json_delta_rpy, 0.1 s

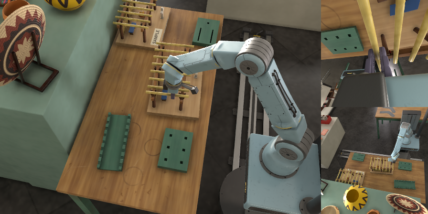R 549 -162 178, 1 0 -100, 7 -100 0, 11. Base. Camera 453 585 1294, 11 -52 -85, -98 -19 0

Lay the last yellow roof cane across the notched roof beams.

{"arm": {"position": {"x": 0.4, "y": 0.1, "z": -2.0}, "grip": 0.00}}
